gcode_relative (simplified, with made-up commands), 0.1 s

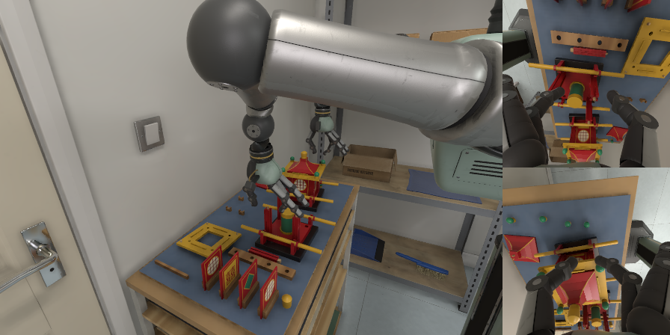R 472 -345 192, 1 0 -100, -100 0 -1, 26, tips 0 -23 145, 23 102 129, 0 21 147, -23 103 129. L 481 115 180, -1 -14 -99, 100 3 -2, 66, tips 0 42 146, 23 -103 129, 0 -41 147, -23 -102 129. Base. Camera 188 670 556, 48 -79 -39, -86 -51 -5

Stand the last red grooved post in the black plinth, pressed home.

T1 G91 G1 X0.0 Y0.0 Z0.0 A0.0 B0.0 C0.0 S25.7
T2 G91 G1 X-1.7 Y3.5 Z-9.9 A0.0 B-0.4 C-0.5 S88.3
T2 M100 (thumb) 0.0 3.6 0.1
T2 M100 (middle) 0.0 -3.6 0.1
